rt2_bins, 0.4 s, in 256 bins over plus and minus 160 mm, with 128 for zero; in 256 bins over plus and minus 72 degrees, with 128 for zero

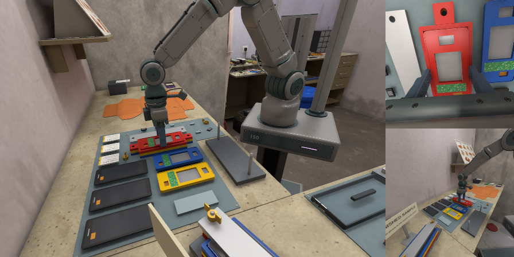R 443 -338 41, 0 0 -100, 69 72 0, 70. Base. Camera 879 37 371, -77 -43 -47, -47 88 -4

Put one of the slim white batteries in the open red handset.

0 128 128 130 128 128 128 59 128 128 128
